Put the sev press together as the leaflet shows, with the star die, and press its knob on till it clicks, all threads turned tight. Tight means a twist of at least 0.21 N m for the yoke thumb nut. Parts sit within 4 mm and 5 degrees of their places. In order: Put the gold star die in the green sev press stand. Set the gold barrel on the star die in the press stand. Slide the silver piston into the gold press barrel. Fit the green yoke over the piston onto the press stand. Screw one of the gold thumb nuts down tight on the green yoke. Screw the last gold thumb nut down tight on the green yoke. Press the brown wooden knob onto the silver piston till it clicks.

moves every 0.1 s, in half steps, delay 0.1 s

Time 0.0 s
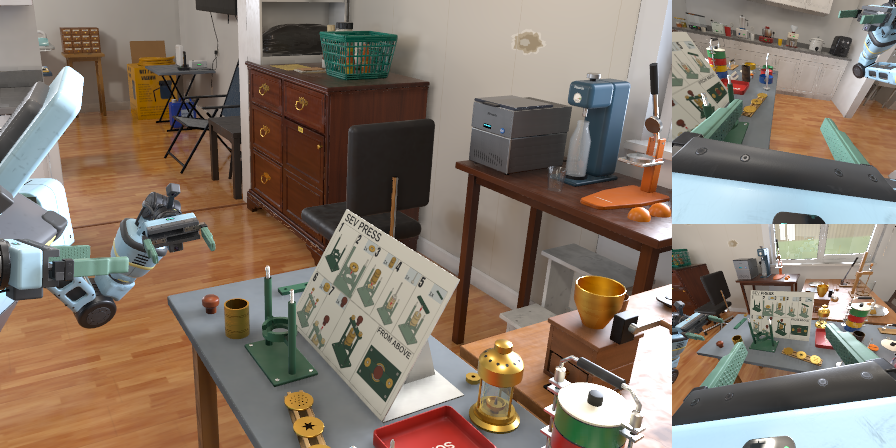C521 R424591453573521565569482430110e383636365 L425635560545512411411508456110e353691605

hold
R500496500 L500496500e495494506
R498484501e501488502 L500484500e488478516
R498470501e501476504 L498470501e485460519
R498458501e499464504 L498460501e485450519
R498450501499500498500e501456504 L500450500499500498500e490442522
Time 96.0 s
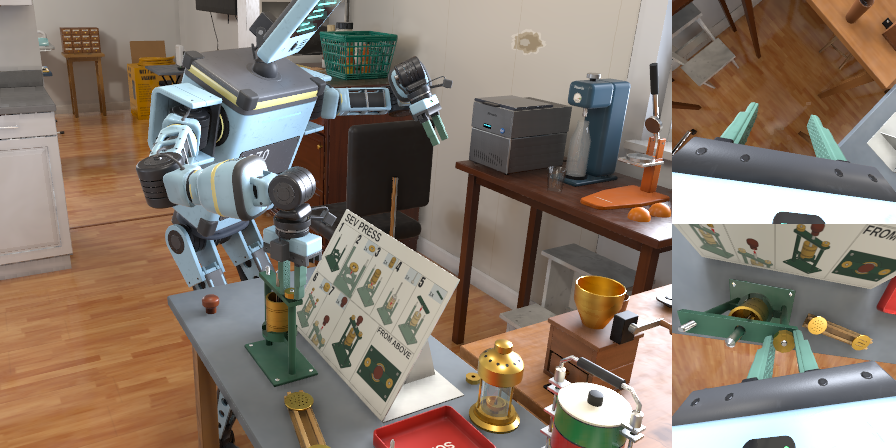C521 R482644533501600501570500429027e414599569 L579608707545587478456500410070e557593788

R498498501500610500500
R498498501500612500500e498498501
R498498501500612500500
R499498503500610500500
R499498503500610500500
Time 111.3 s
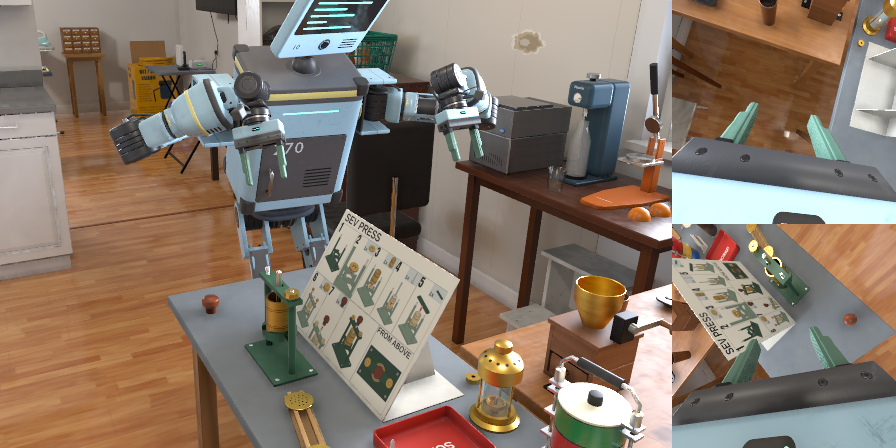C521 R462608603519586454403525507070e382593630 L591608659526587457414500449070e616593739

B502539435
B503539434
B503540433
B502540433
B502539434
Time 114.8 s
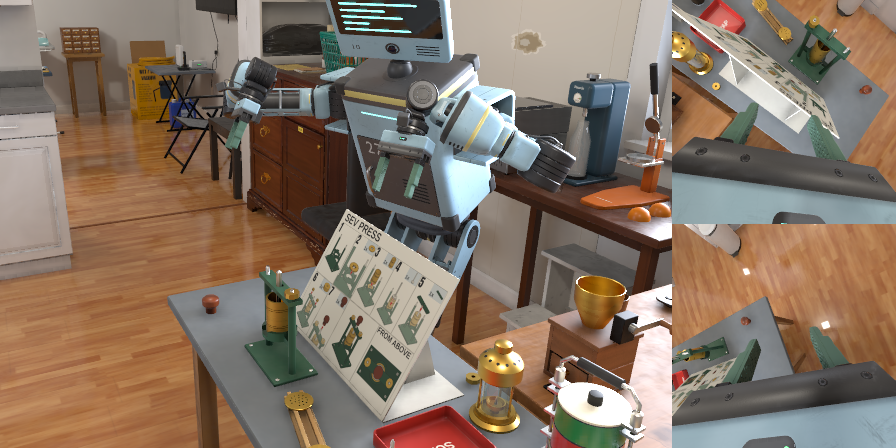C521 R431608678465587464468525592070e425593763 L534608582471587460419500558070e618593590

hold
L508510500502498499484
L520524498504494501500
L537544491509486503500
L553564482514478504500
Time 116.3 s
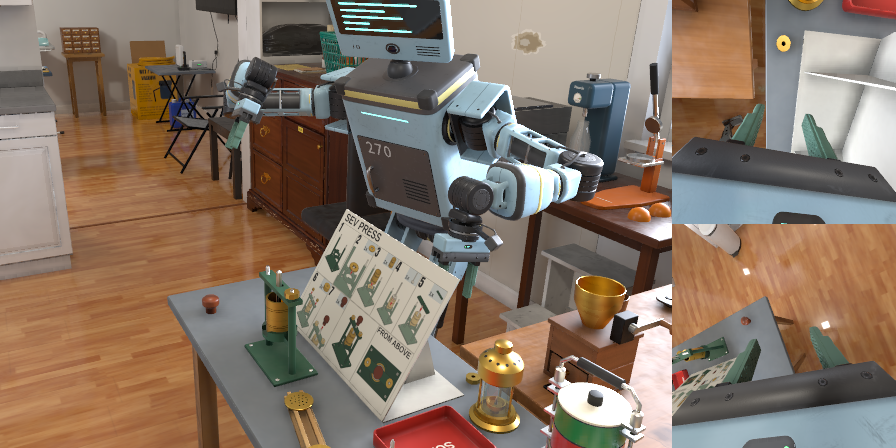C521 R431608678465587464468525592070e425593763 L568657552492599489408488462054e638600599

L527584431515454493500
L522580435512462492500
L515568445508474493500
L505552456503484497500
L501534470499492498500
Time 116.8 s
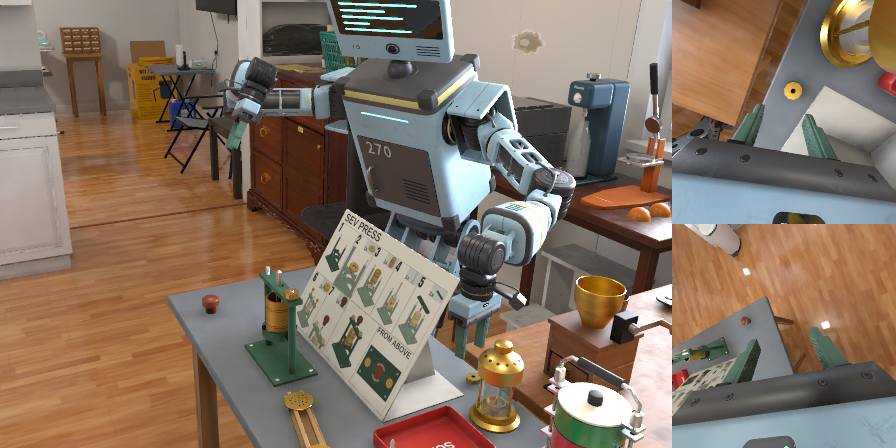C521 R431608678465587464468525592070e425593763 L575678534499600500427500432054e623610594

L501520483499498498500
L500508492
hold
hold
hold
hold
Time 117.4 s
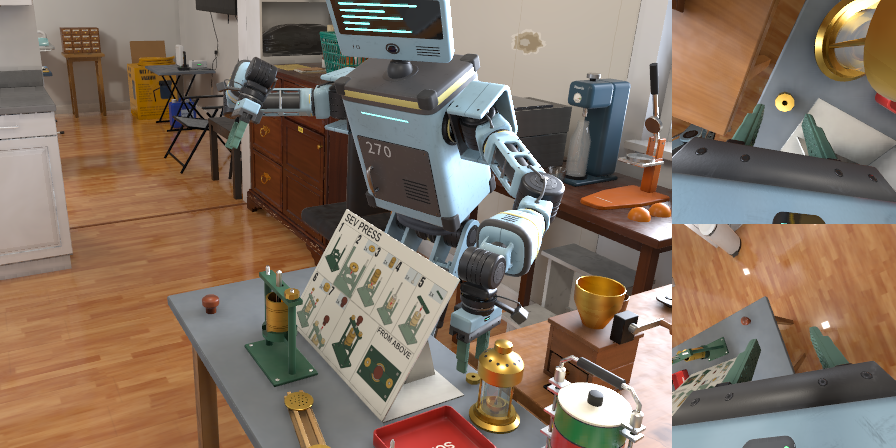C521 R431608678465587464468525592070e425593763 L575682531500600500428500430054e617613593

L505510496
L508520491
L506530492
L503534497
L502528499
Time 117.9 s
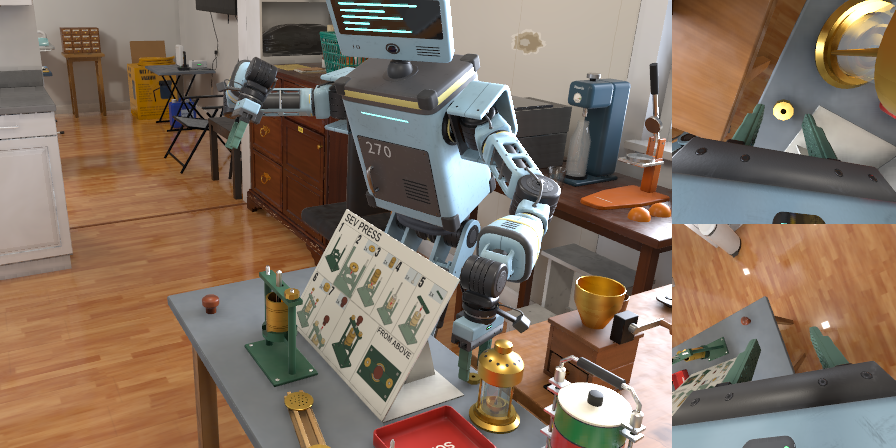C521 R431608678465587464468525592070e425593763 L577687530500600500428500430054e615614594

L500516500
L500506500
hold
hold
L500500500
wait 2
L502500499500500500460
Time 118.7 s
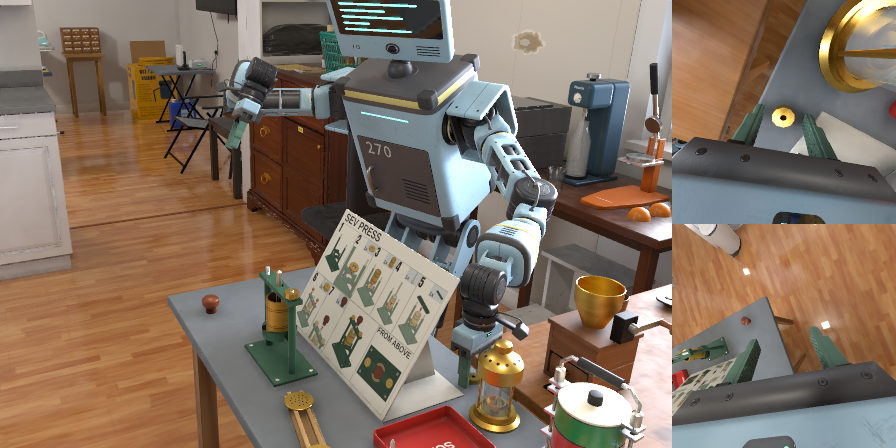C521 R431608678465587464468525592070e425593763 L577690530500600500428500430054e613616594

L502500499500500500460
L502500499500500500460
L500500500500500500462
hold
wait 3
L500488500
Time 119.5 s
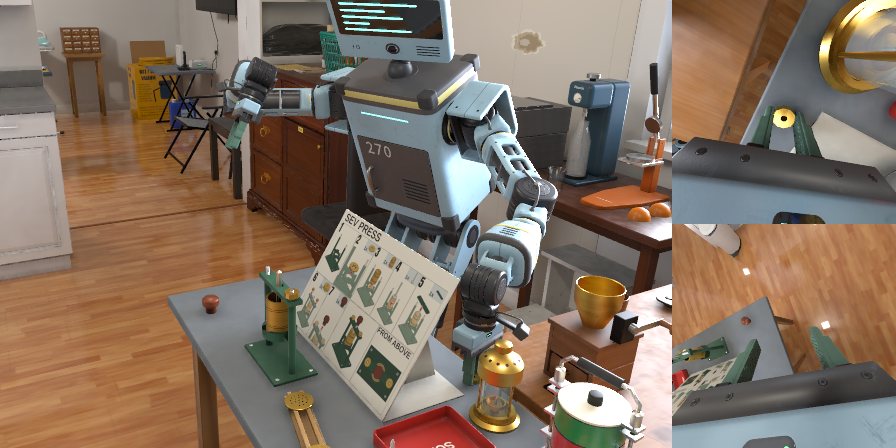C521 R431608678465587464468525592070e425593763 L577690529500600500428500430027e613616594

L501474504
L503458516
L503444530499500503500
L500428548495504504500
L494418561492508502500
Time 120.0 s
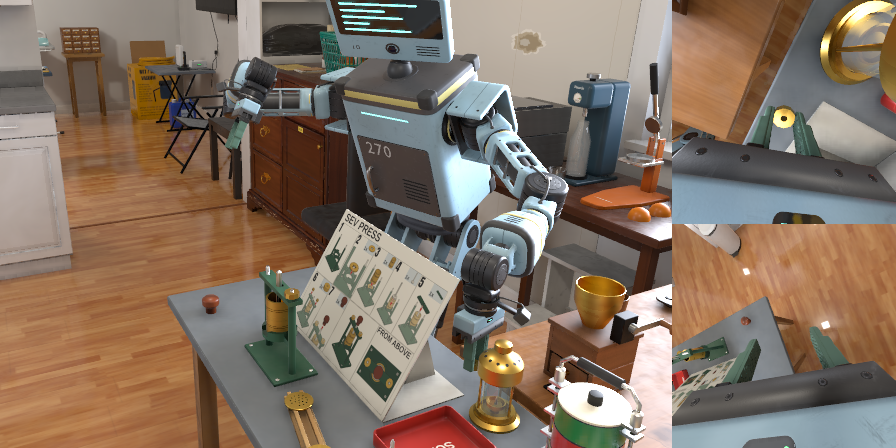C521 R431608678465587464468525592070e425593763 L577681533500600499428499430027e621612594

L487412565489510504500
L482408562487510506500
L477406560485510507500
L473406556485512507500
L471406555483514507500
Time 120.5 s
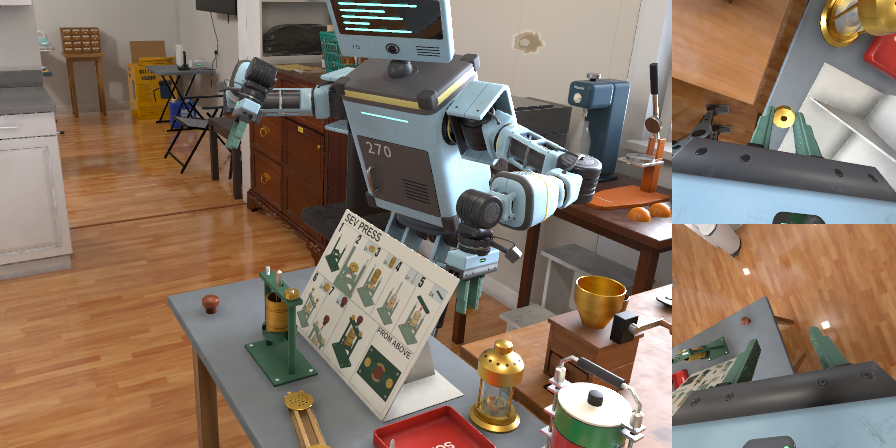C521 R431608678465587464468525592070e425593763 L573657550495599487423488438027e639601599

L467406554483514507500
L464406553483514505500
L462404552483514505500
L459404550485512507500
L458408547487512506500e472484484
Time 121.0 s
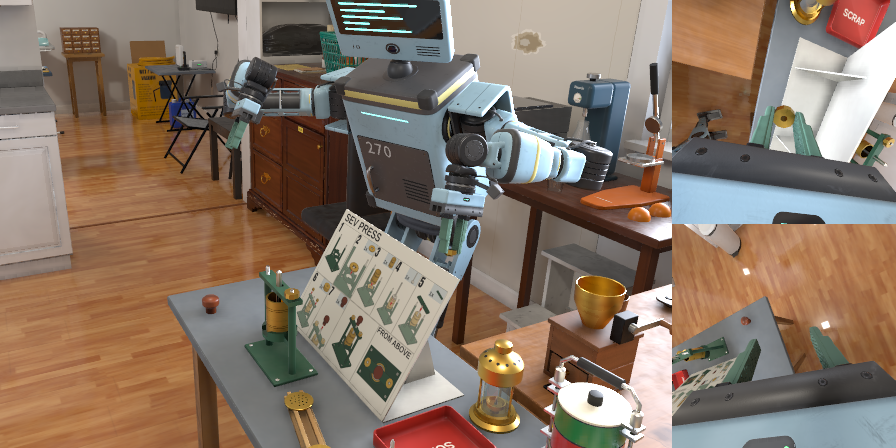C521 R431608678465587464468525592070e425593763 L564631565487595472416474451027e643595601

L457414543487510504500e462488478
L455420539489508504500
L456438528493506504500
L459454517
L469472508498502501500
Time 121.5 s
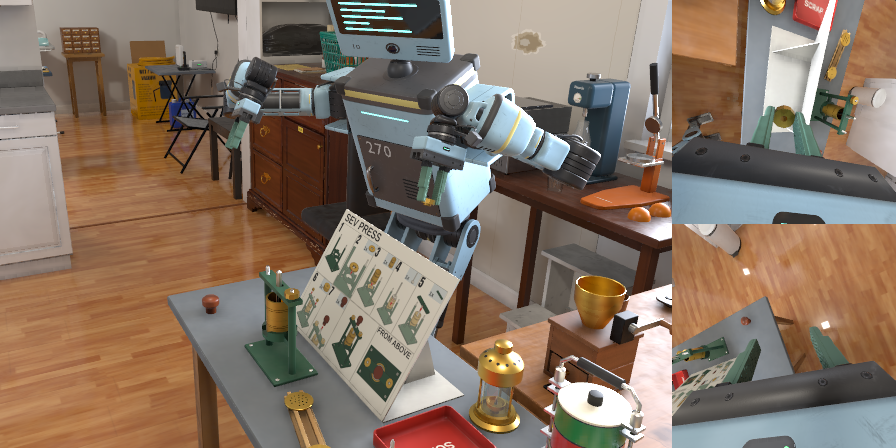C521 R431608678465587464469525592070e425593763 L552609576480591463414466462027e632592595

L479486500
L489496499
hold
hold
hold
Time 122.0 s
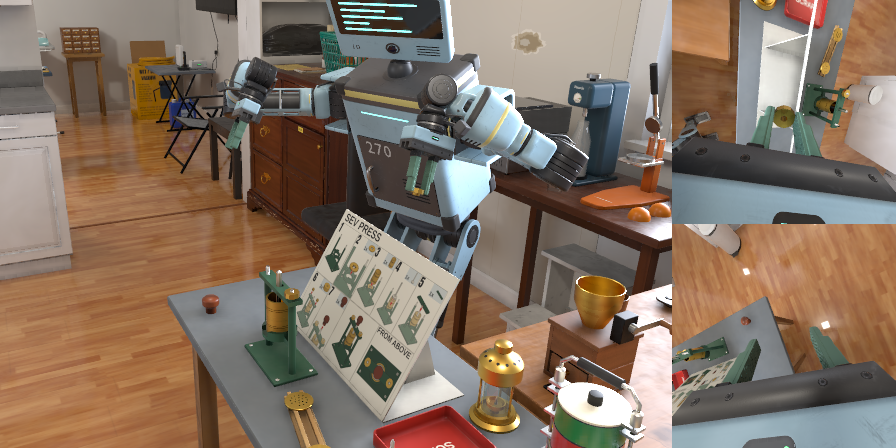C521 R431608678465587464468525592070e425593763 L547605577479591463414465463027e625592592

B500499501
B502496504
L500500500 B503491507
B505487511
B507482515
B508478519
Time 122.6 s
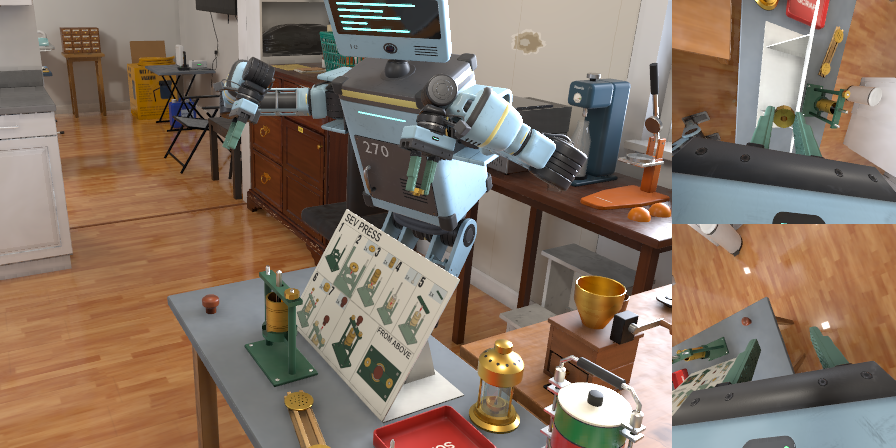C521 R429608677465587464467525591070e421593761 L547606578480591463415465461027e625592595

B510475522
B511472525
B512469527
B513467529
B514466530
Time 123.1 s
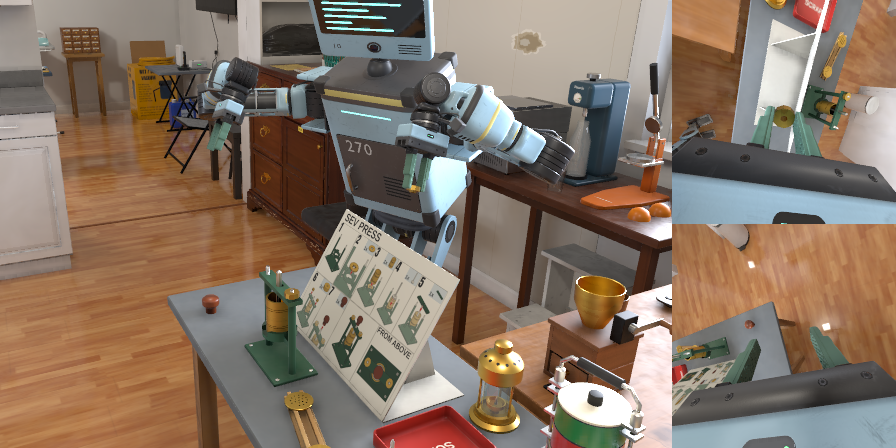C521 R419608671469587461459525588070e404593754 L545606583483591461418465454027e621592607

B514464531
B515463532
B515463532
B514464532
B514465531
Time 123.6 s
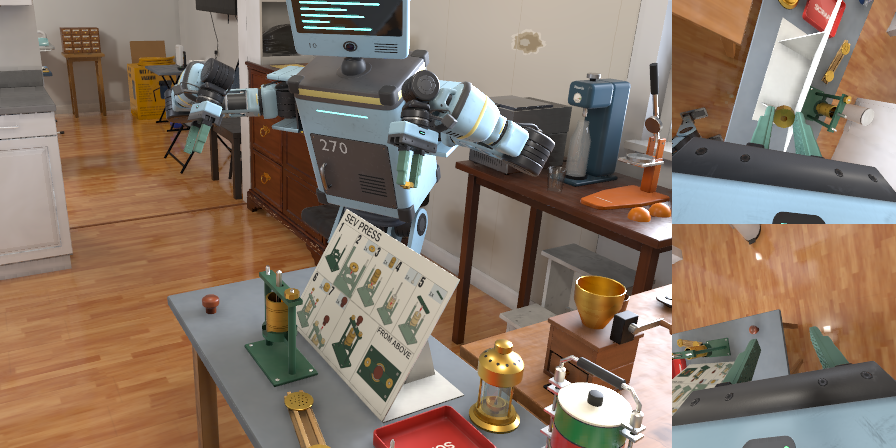C521 R407608661474587457449525582070e382593742 L542605589488591459425465444027e615592622

B513467529
B512469527
B512471526
B511474523
B509478520
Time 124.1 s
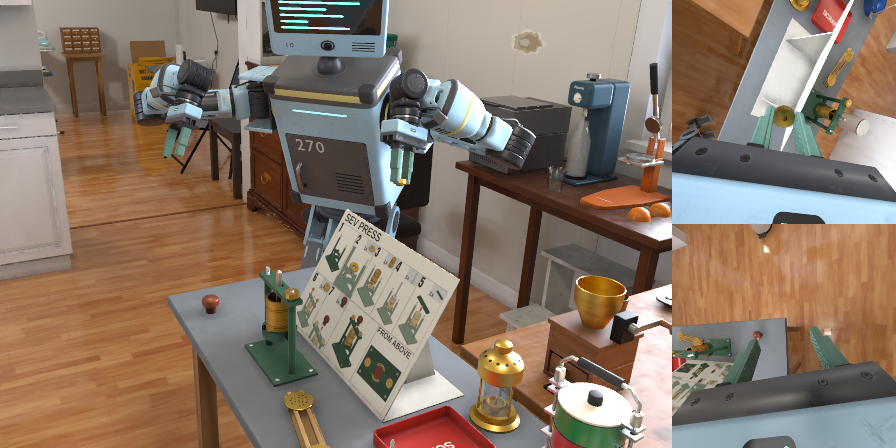C521 R397608651479587455440525576070e363593729 L539605595493591458431465436027e608592635

B507481516
B505485513
B503490509
B502494505
hold
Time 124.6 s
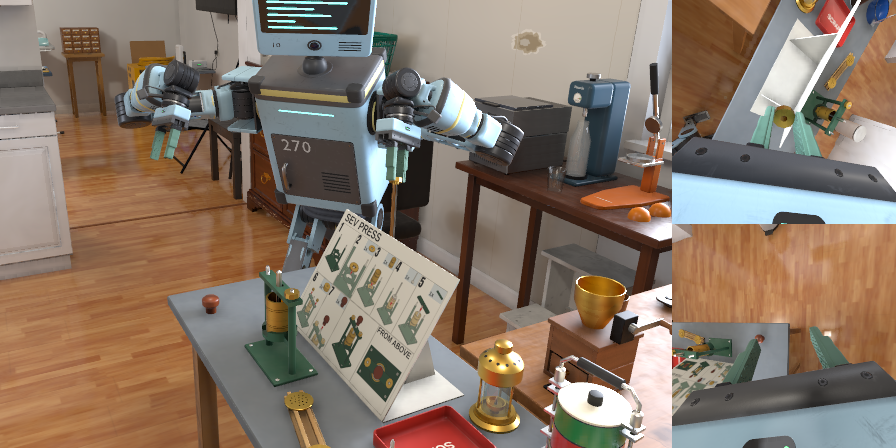C521 R392608646482587453436525572070e353593721 L537605597495591458435465433027e604592642

B503497504
B506492508
B510486514
B513481518
B516477522
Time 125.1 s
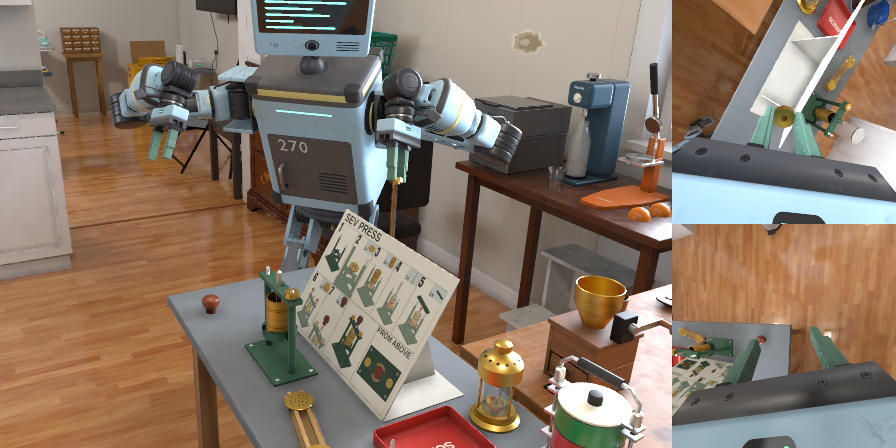C521 R391607642482586453434525570070e350593716 L538605597496591458437465431027e602592644

B519474526
B522471530
B524469532
B525467534
B526465535
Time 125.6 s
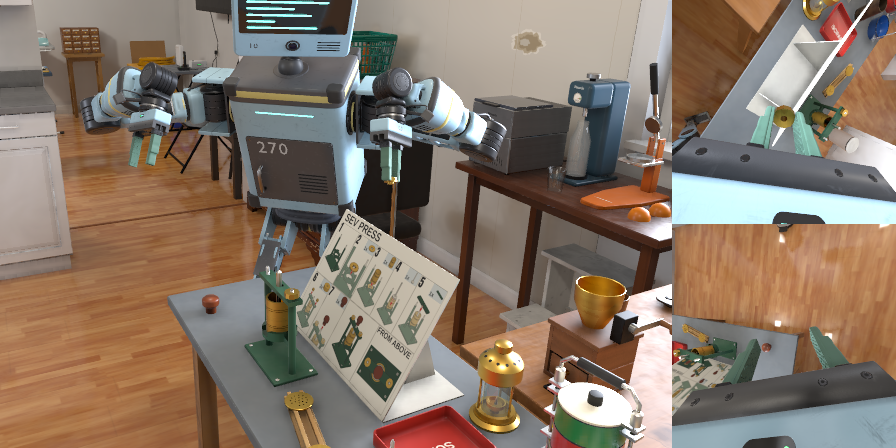C521 R383608626488587451427525563070e335593696 L534605597501591457444465425027e594592650

B526464536
B526465536
B526465536
B525466535
B524469532
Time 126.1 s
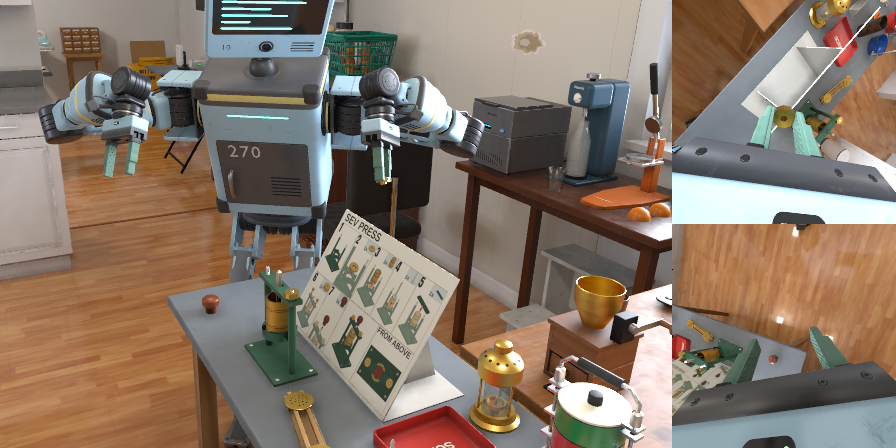C521 R377608605494587450419525553070e320593667 L530605597507591458455465418027e582592657

B522472529
B519474526
B516478523
B513482518
B510486514
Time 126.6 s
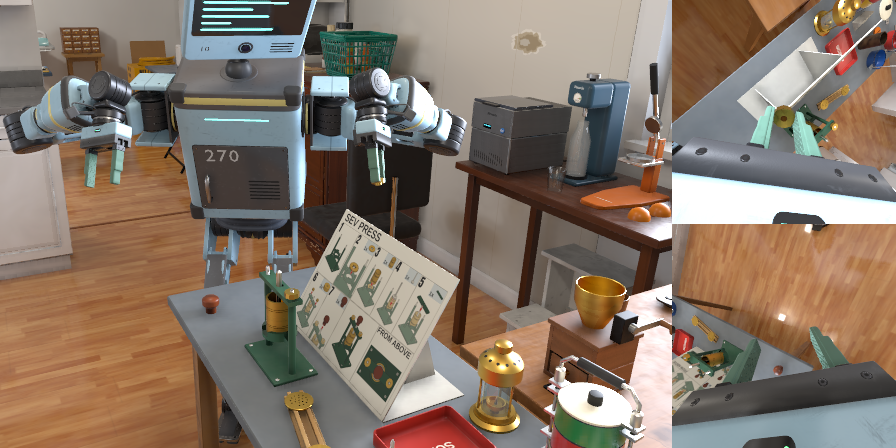C521 R374608587500587450413525543070e311593643 L527605595511591459464465413027e573592661

B506491509
B503496504
hold
hold
hold
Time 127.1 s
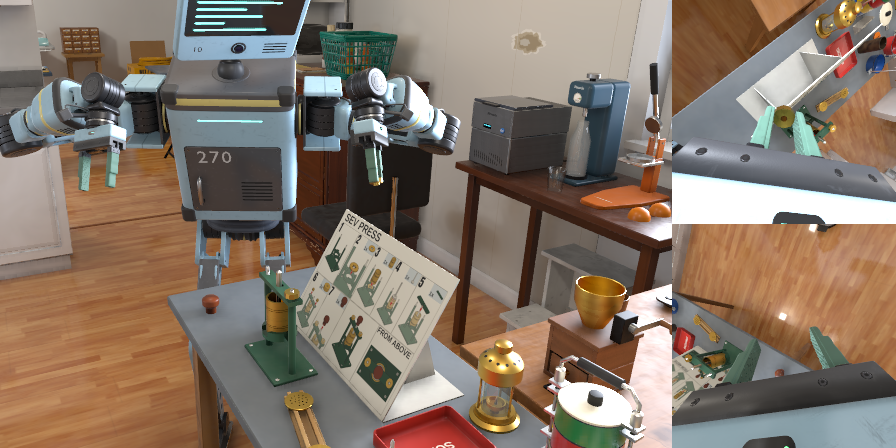C521 R373608582501587450412525541070e308593636 L527605595512591459467465412027e570592662

hold
L488504495
L475510487503500501500e489496478
L454520474507502502500e476492457
L432528464511502501500e467488441
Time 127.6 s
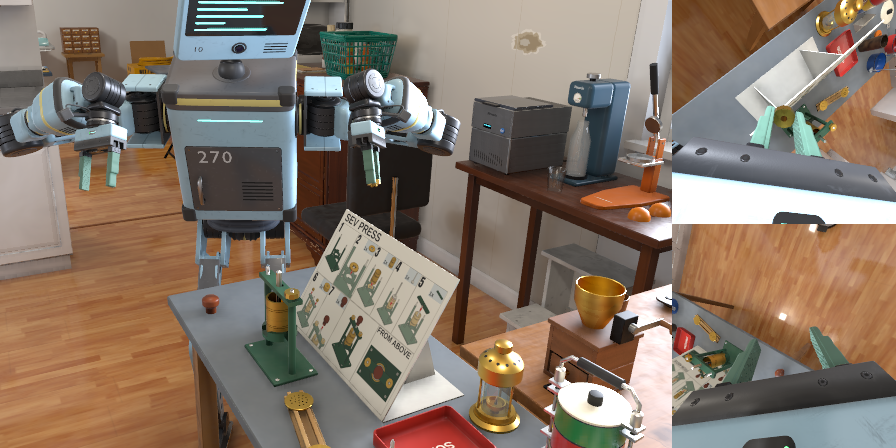C521 R374608582501587450412525541070e308593636 L524607594512591460467466412027e569592660

L416536457515502502500e452478427
L406536452518504505500e440480420
L401538451521504506500e432478423
L400540453521504506500
L402540453521504506500
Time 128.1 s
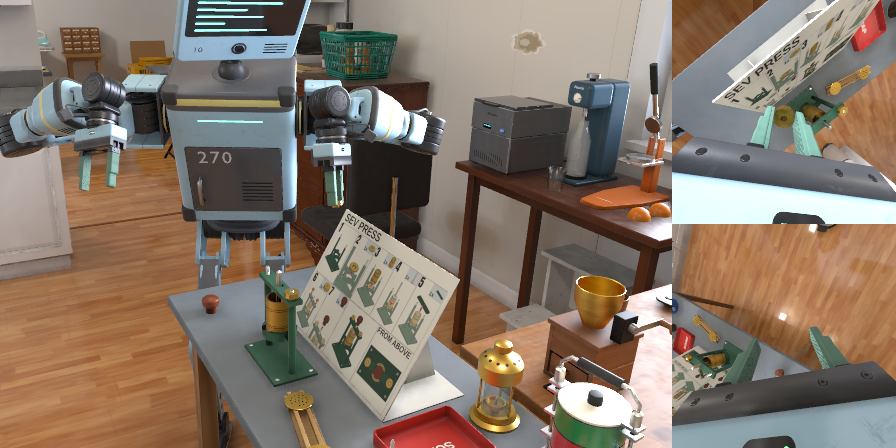C521 R374608582501587450412525541070e308593636 L501616582508597475465479409027e554587640

L402546453523506506500
L409544455521504506500
L416542459516504505500
L426538464512504505500
L439536471509502503500
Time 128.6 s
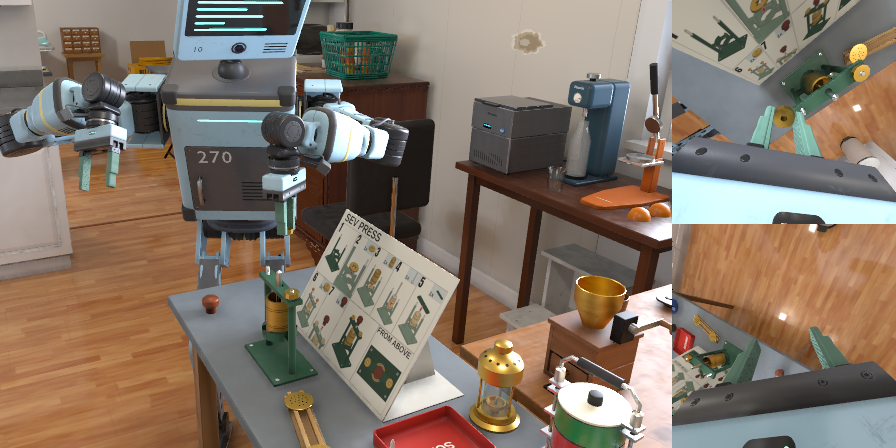C521 R374608582501587450412525541070e308593636 L476628569502600494463496407027e529590622

L455532476507500502500
L467526481
L477516488
L487510493
L495504497500500500500
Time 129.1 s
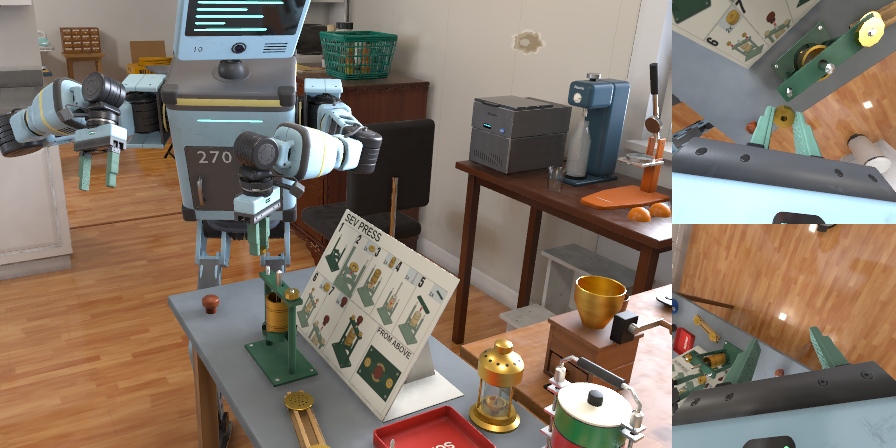C521 R374608582501587450412525541070e308593636 L464636563500600500462500408027e515593618

L499502498
hold
hold
hold
L510500497
L520502492
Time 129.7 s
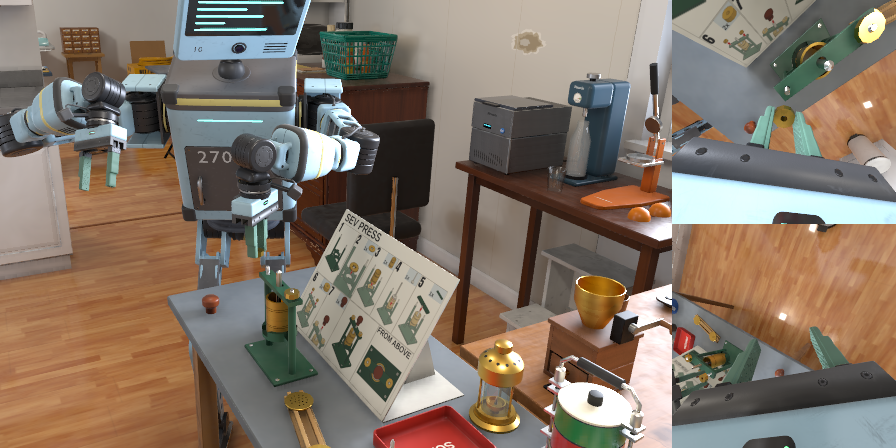C521 R374608582501587450412525541070e308593636 L463637562500600500462500408027e514593617

L526508488
L526514488
L517516493
L506514498
hold
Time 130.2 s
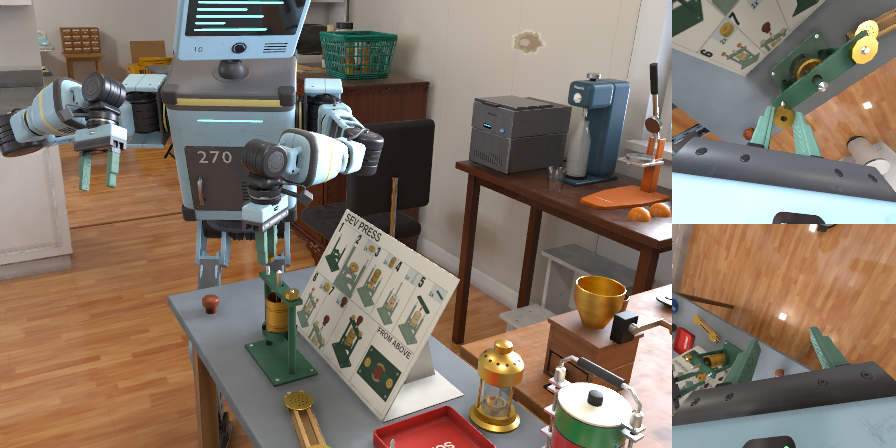C521 R374608582501587450412525541070e308593636 L469639560500600500462500408027e517594618

L498502501
hold
L500500500
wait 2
L500502500
L500506500499500503500
L502508499
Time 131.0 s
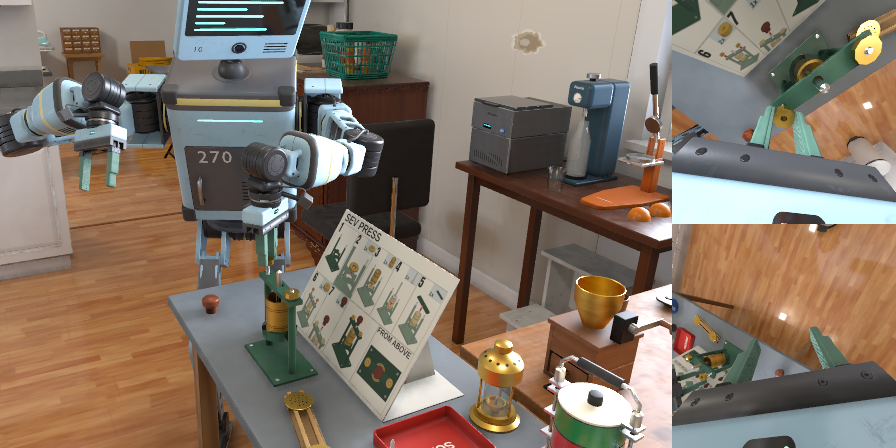C521 R374608582501587450412525541070e308593636 L469640560500600500462500408027e517595618

L502510499
L500514500
L500516500
L500510500
L500508500
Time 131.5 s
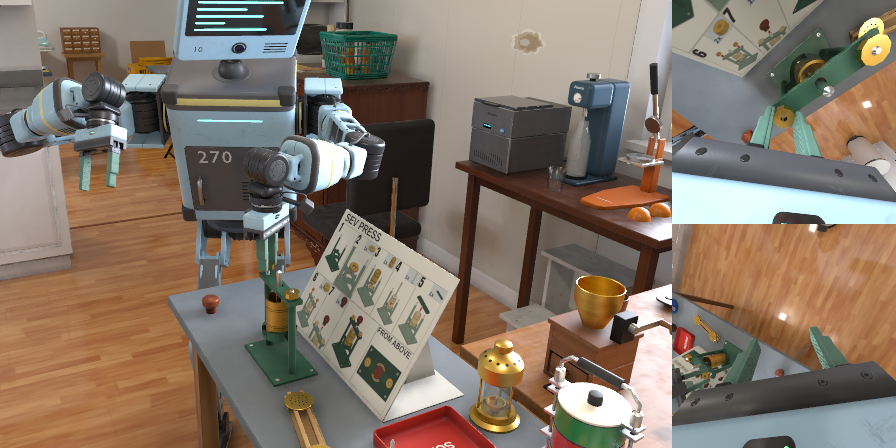C521 R374608582501587450412525541070e308593636 L469644560499600499462499408027e518597619

L499506498
L499504498
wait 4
L500500500
hold
hold
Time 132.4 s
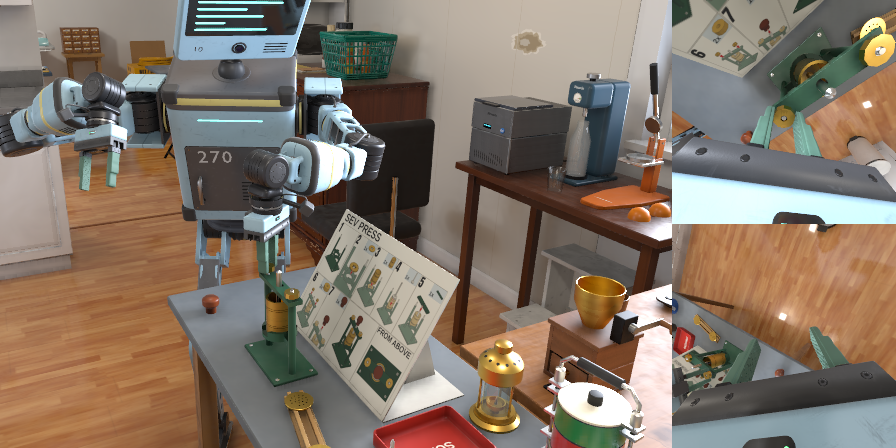C521 R374608582501587450412525541070e308593636 L469644560499600500462499408027e518597619

hold
L499502498500546500500
L499504498500590500500
L499504498498606501500
L500504500498608501500
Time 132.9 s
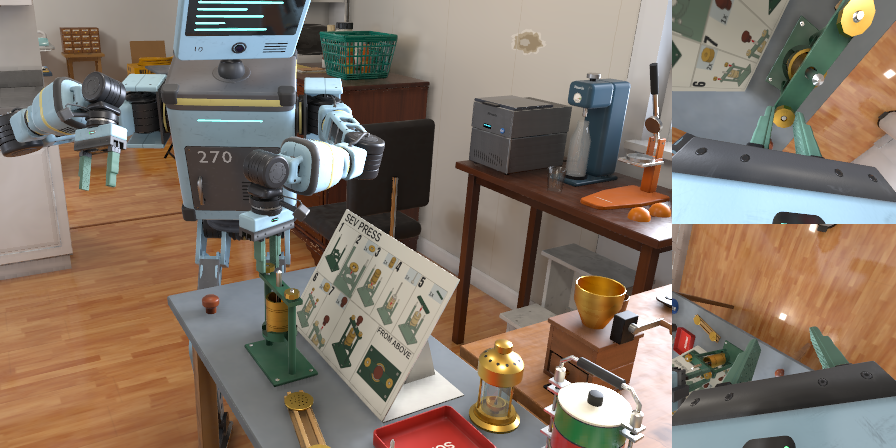C521 R374608582501586450412525541070e308593636 L469644560500600500427499432027e518597619

L500504500500608500500
L500504500500608500500
L500504500501608502500
L500504500501606502500
L500504500500606500500
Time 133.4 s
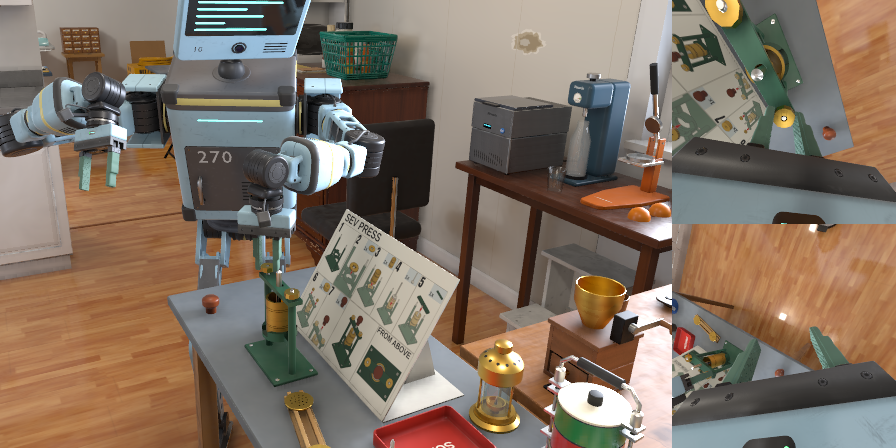C521 R374608582501587450412525541070e308593636 L469644560500600499404500527027e518595619

L502504499500608500500
L502504499501608502500
L502504499501608502500
L502504499500608500500
L502504499500608500500
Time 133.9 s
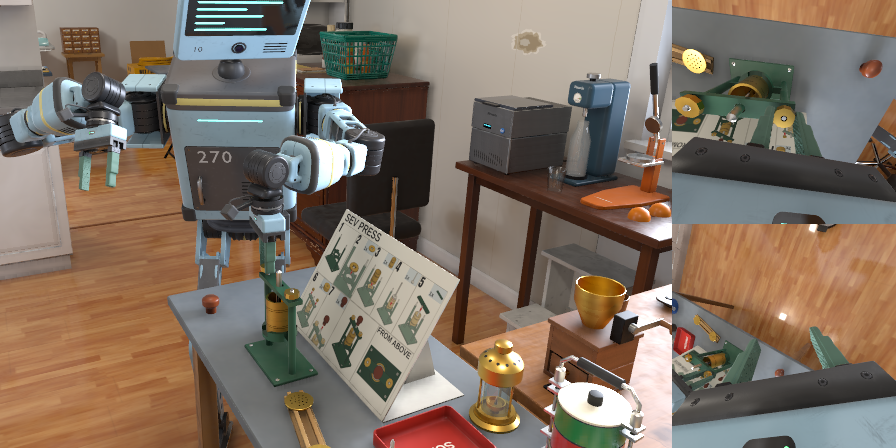C521 R373608582501587450412525541070e308593636 L469644560499600499472500596027e518594619

L501504497500606500500
L501504497500606500500
L501506497500608500500
L501506497500608500500
L501506497500608500500
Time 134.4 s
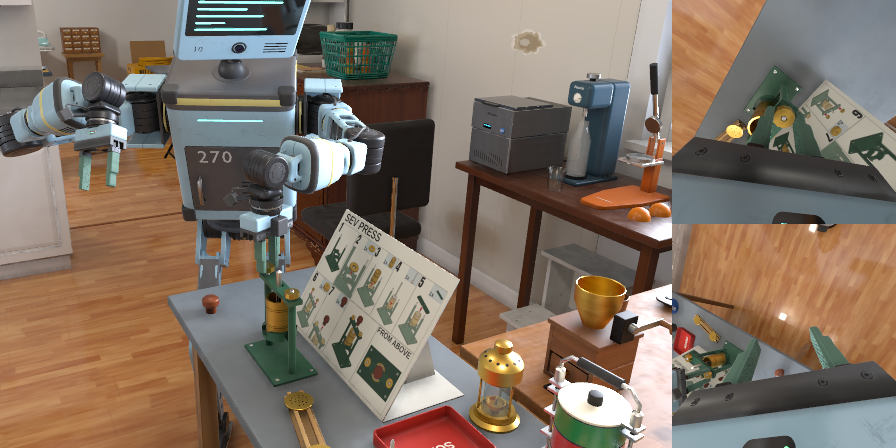C521 R374608582501586450412525541070e308593636 L469645560500600499567501575027e518594619

L501506497500608500500
L501506497500608500500
L501506497500606500500
L501506497500606500500
L501506497500600500500
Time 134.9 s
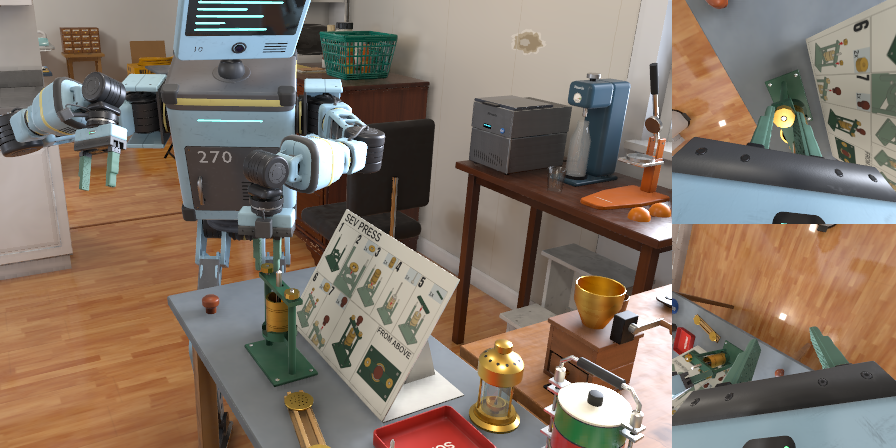C521 R374608582501587450412525541070e308593636 L469645560500600499599500483027e518593619

L501506497500564500500
hold
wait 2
L499500498500500500500
hold
hold
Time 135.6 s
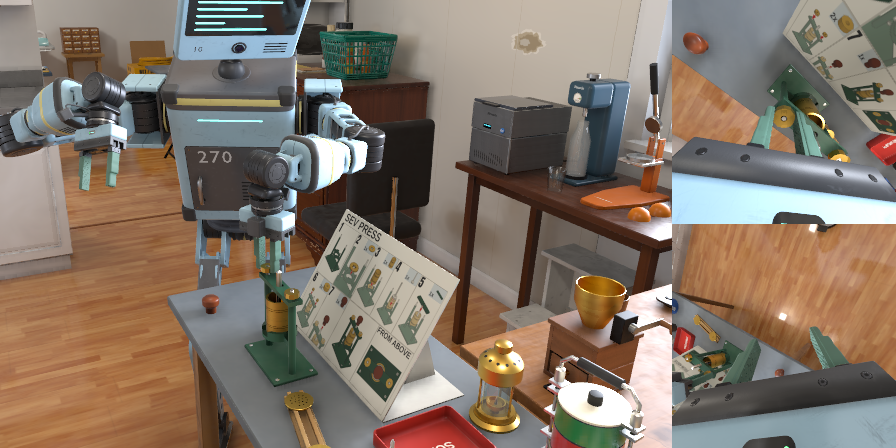C521 R374608582501587450412525541070e308593636 L469645560500600499585500447027e518593618

hold
L500500500500500500500
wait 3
L499502498500494500511
L499504498500480500500
L499506498500444500500
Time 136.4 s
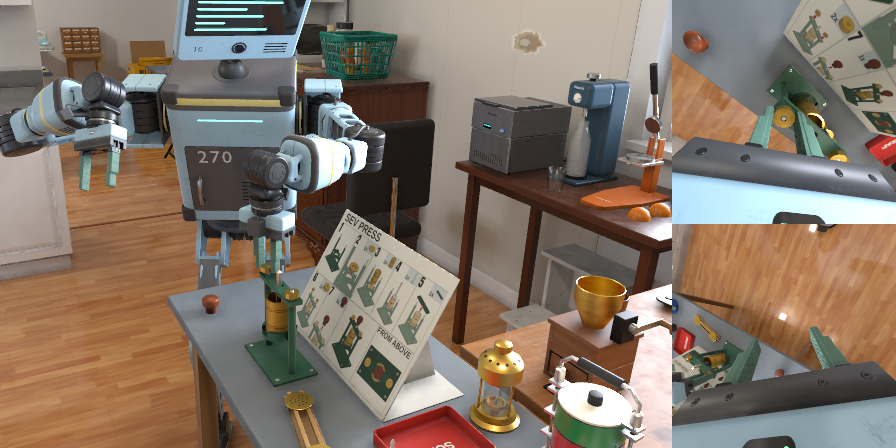C521 R374608582501586450412525541070e308593636 L469645560500600499587500450036e519593619

L500502500500410500500
L502500499500394500500
L502500499500390500500
L500500500500388500500
L498500501500388500500
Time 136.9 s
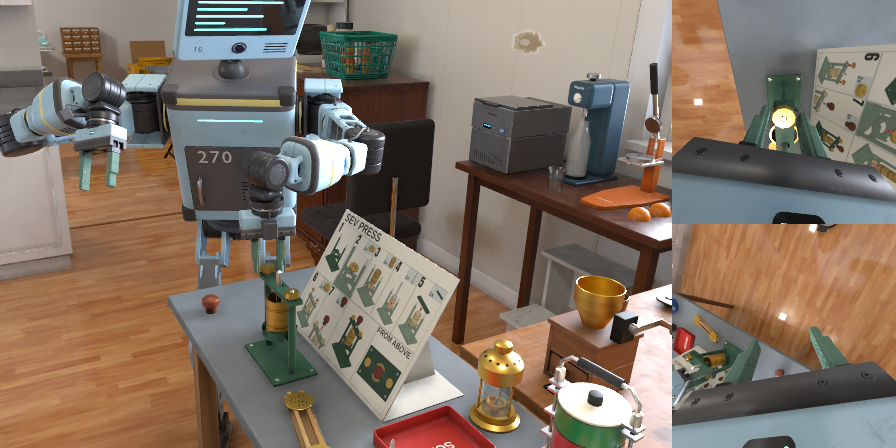C521 R374608582501587450412525541070e308593636 L469645560500600499593501536038e518594619

L500500500500390500500
L500500500500390500500
L500500500500390500500
L500500500500390500500
L500500500500390500500
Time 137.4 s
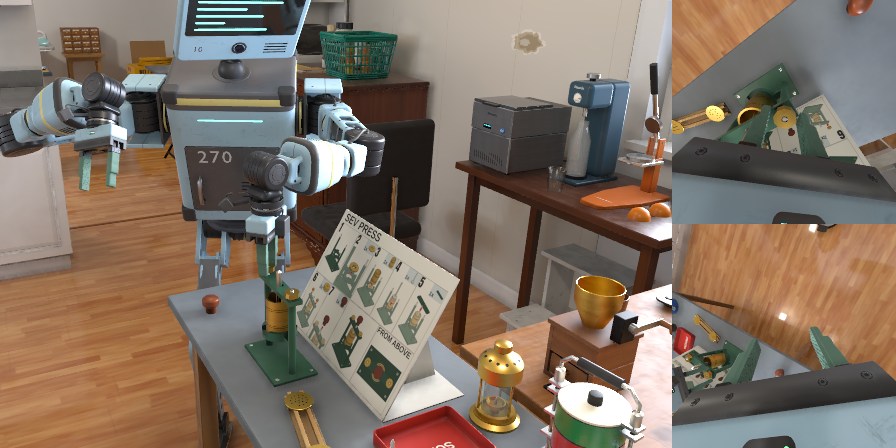C521 R374608582501587450412525541070e308593636 L469645560500600499516501599038e518595619

L500502500500390500500
L500502500500390500500
L500500500500390500500
L500498500500388500500
L500500500500388500500
